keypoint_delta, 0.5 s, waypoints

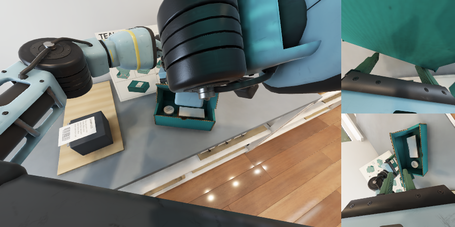R 49 202 260, 11 72 68, -11 69 -71, 27. L 36 391 450, 26 96 -3, -95 27 14, 100. Base. Head 9 52. Camera 453, 0 78 62, 100 0 0

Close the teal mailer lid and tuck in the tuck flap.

R509510538496513489498502494 L496502500500501499500501502 B500500500
